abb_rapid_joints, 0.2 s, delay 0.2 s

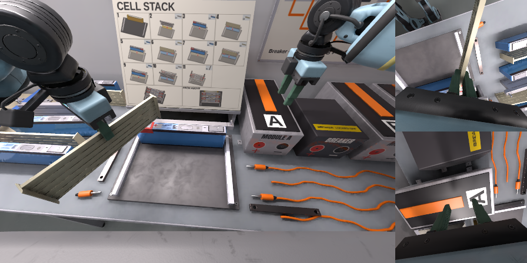R joints 130 43 -95 84 -80 96 -45, 565 -282 187, 1 0 -100, -100 7 -1, 50. L joints 125 52 -80 123 102 -104 39, 404 225 192, 3 5 -100, 56 83 6, 8. Torso joints 419. Base. Head 0 50. Camera 184 0 460, 64 0 -77, 0 -100 0
T_ROB_R: MoveAbsJ [130.1,43.5,-94.7,84.4,-80.3,96.2,-45.0], vmax, fine, tool0;
T_ROB_R: g_MoveTo 49.9;
T_ROB_L: MoveAbsJ [124.6,51.5,-79.8,123.3,102.1,-103.7,39.4], vmax, fine, tool0;
T_ROB_L: g_MoveTo 7.7;
Set_torso [419.3];
Set_base [0.0,0.0,0.0];
Set_head [0.0,50.0];

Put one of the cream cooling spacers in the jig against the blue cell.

T_ROB_R: MoveAbsJ [130.0,43.5,-94.7,84.4,-80.3,96.2,-45.0], vmax, fine, tool0;
T_ROB_L: MoveAbsJ [122.9,39.7,-79.9,122.0,97.2,-101.8,19.2], vmax, fine, tool0;
T_ROB_L: g_MoveTo 0.1;
